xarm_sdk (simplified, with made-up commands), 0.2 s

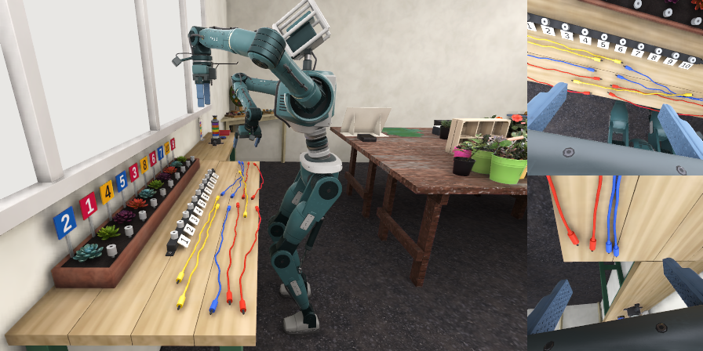R 304 -188 132, 23 -50 -83, 92 38 3, 110. L 429 248 386, 0 0 -100, 0 -100 0, 110. Base. Camera 235 1273 466, -2 -94 -33, -100 2 1
right.set_servo_cartesian([304.4, -187.8, 132.1, 177.8, 33.4, 111.1])
right.set_gripper_position(850)
left.set_servo_cartesian([428.7, 248.4, 386.3, 179.9, 0.1, 0.1])
left.set_gripper_position(850)
base.move(0.0, 0.0, 0.0)

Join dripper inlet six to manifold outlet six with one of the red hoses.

right.set_servo_cartesian([297.2, -199.9, 134.6, 179.2, 37.5, 109.9])
left.set_servo_cartesian([428.6, 248.4, 386.1, 180.0, 0.1, 0.1])
base.move(-0.2, 0.1, 0.0)
